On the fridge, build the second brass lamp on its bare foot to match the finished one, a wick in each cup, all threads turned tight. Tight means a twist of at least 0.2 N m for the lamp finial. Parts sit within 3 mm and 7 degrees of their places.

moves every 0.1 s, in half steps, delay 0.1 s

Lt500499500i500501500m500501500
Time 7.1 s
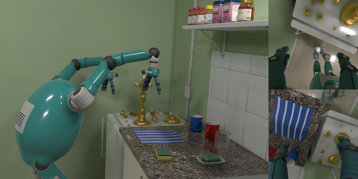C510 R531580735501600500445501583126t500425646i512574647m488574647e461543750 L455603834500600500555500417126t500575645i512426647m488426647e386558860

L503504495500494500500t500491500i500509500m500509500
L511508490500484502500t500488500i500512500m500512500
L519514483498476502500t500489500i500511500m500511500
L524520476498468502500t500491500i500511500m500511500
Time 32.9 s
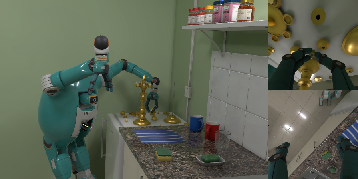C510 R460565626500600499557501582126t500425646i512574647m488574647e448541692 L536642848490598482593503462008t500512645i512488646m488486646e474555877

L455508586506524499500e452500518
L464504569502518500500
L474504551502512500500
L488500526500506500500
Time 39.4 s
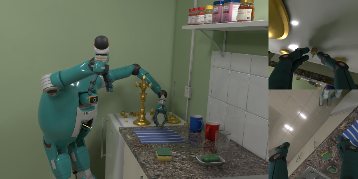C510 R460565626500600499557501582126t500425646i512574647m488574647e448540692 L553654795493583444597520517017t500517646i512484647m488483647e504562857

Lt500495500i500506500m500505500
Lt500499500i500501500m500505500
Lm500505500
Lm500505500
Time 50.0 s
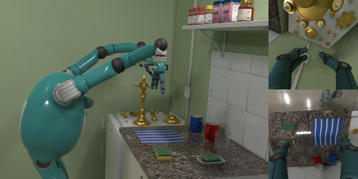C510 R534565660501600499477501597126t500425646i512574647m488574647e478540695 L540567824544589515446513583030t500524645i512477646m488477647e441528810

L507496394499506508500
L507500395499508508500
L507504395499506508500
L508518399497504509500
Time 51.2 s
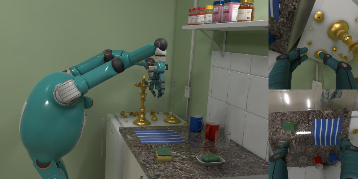C510 R534565660501600499477501597126t500425646i512574647m488574647e478540695 L544603781526596514436506577030t500524645i512477646m488477647e457536790

L508604485495486507500
L508606485497486507500
L508606485497486507500
L508604485495486507500
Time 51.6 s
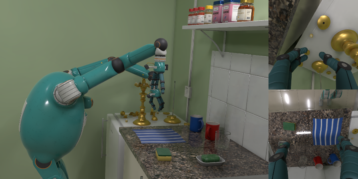C510 R534565660501600499477501597126t500425646i512574647m488574647e478540695 L546627777519597514428504569030t500524645i512477646m488477647e464549786

L508598487495486505500
L506580489497488505500
L505556491498492502500
L501528496
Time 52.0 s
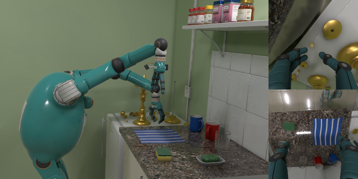C510 R534565660501600499477501597126t500425646i512574647m488574647e478540695 L547644774514598512422503563030t500524645i512477646m488477647e469563781

L500508500
L500498500500500500500
hold
hold
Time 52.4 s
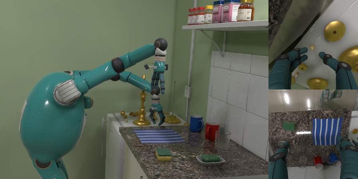C510 R534565660501600499477501597126t500425646i512574647m488574647e478540695 L547645774514598512422504562030t500524645i512477646m488477647e469564781

L502524500
L502544502
L502542502
L502522502
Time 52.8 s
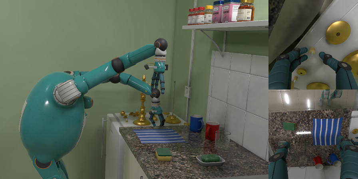C510 R534565660501600499477501597126t500425646i512574647m488574647e478541695 L547652774514598512422503562030t500524645i512477646m488477647e470569780

L500512500
hold
hold
Lt500496500i500504500m500504500
Lm500505500
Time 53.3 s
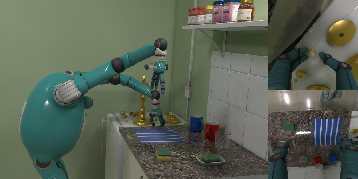C510 R534565660501600499477501597126t500425646i512574647m488574647e478540695 L547654774514598512422504562029t500524645i512477646m488478647e470570780

Lt500496500i500505500m500505500
Lt500496500i500505500m500505500
Lt500496500i500504500m500505500
Lt500496500i500505500m500505500
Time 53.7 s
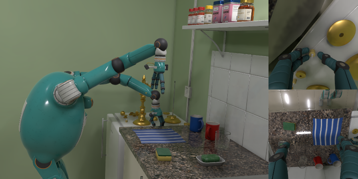C510 R534565660501600499477501597126t500425646i512574647m488574647e478540695 L547654774514598512422504562018t500519645i512483646m488484647e470570780

Lt500496500i500505500m500505500
Lt500496500m500505500
Lt500496500i500505500m500505500
Lt500500501i500501500m500501500
Lt500497499i500502499m500503499
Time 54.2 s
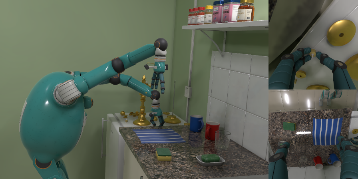C510 R534565660501600499477501597126t500425646i512574647m488574647e478540695 L547653774514598512422504562010t500515646i512487647m488488647e470570780

Lt500493497i500504498m500505497
Lt500491496i500506498m500507497
hold
Lt500492497i500507498m500507498
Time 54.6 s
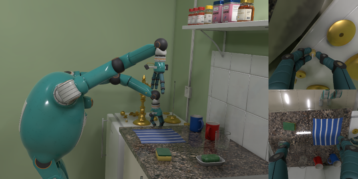C510 R534565660501600499477501597126t500425646i512574647m488574647e478540695 L547654774514598512422504562009t500514645i512488646m488489646e470570780

Lt500492497
hold
L498496500
L488478500500504500500
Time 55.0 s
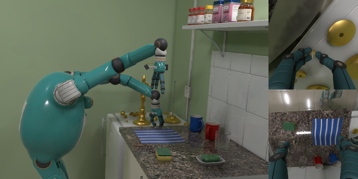C510 R534565660501600499477501597126t500425646i512574647m488574647e478540695 L547654774514598512422504562008t500514645i512488647m488489647e470570780

L474458504500510500500
L451456508498518500500
L428466508498526502500
L414472508498530502500e456414556
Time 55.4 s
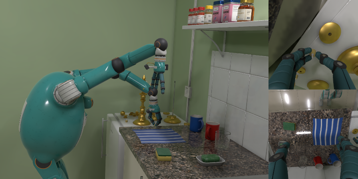C510 R534565660501600499477501597126t500425646i512574647m488574647e478540695 L539646775515598510429504570008t500514645i512488647m488489647e464553790

L404476509498534502500
L398478510499536504500
L396478509499536504500
L399478514498536502500
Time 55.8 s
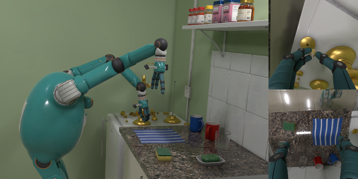C510 R534565660501600500477501597126t500425646i512574647m488574647e478540695 L518640778516599505449504586008t500514645i512488647m488489647e452537803

L403478524498536502500
L416480544501532504500e427484575
L434482569500526502500e418514594
L457488588500518502500e419544598
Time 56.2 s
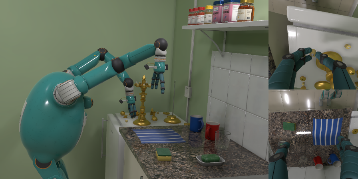C510 R534565660501600500477501597126t500425646i512574647m488574647e478540695 L498635785516599501472504596008t500514645i512488647m488490647e436534820

L477492599500510500500e426544581
L493494605502508500500e437540563
L498496604502508500500e449536547
L506500602500508500500
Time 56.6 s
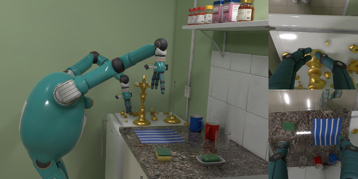C510 R534565660501600499477501597126t500425646i512574647m488574647e478541695 L494634807517599500481504598008t500514645i512488647m488489647e422543835

L518502600500512498500
L530514598502516498500
L541518593502516500500
L549522587502518500500
